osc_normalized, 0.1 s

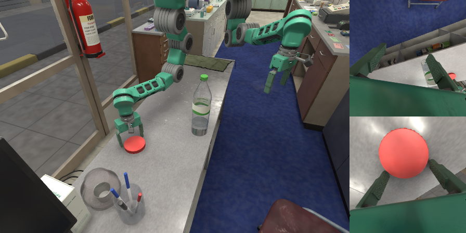R 134 -573 25, 0 0 -100, 3 -100 0, 104. L 476 -17 303, 0 0 -100, 0 -100 0, 104. Base. Camera 832 -786 729, -64 44 -63, 57 82 -1

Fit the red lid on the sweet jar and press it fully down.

[0.004, 0.000, -0.010, 0.000, 0.000, 0.000, -1.00, 0.000, 0.000, 0.000, 0.000, 0.000, 0.000, -1.00, 0.000, 0.000, 0.000]
